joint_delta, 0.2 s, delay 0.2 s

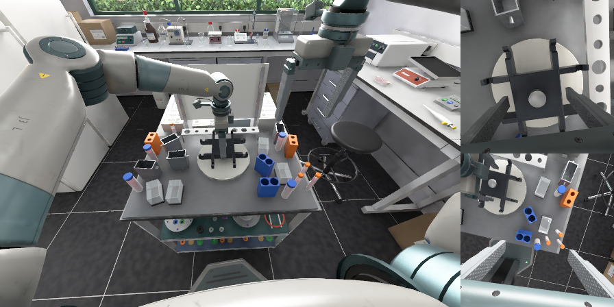R joints 127 51 -97 120 -59 98 -111, 457 -256 364, 0 0 -100, 0 -100 0, 128. L joints 103 6 -113 84 -74 70 -22, 620 -47 115, 0 0 -100, 100 -9 0, 116. Torso joints 726. Base. Camera 134 -13 599, 66 -9 -75, -14 -99 0

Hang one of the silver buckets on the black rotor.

R499500500501499499501500 L552595502584514518504500 T501 B500500500
